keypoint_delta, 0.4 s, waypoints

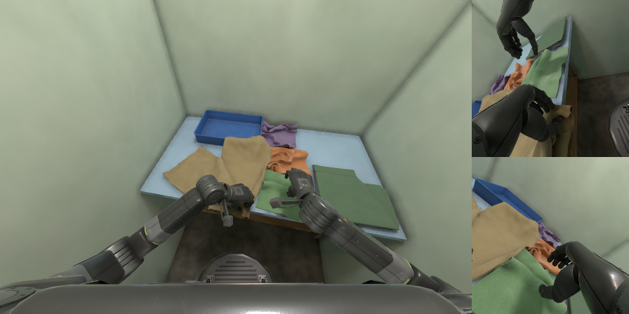R 207 545 312, 3 94 34, 9 -34 93, 49, tips 15 15 124, 21 79 126, 4 79 126, -12 79 122, -28 82 109. L 26 624 258, 1 100 0, -92 2 -38, 28, tips 15 -25 124, 21 -68 125, 4 -69 125, -13 -69 122, -28 -71 109. Base. Head 0 50. Camera 667, 0 77 64, 100 0 0

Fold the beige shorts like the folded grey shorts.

R500500500500498504499501496t500500500i500500500m500499500r500499500l500499500 L482453502510503498521494516t500505500i500495500m500495500r500495500l500496500 B500500500 E500500
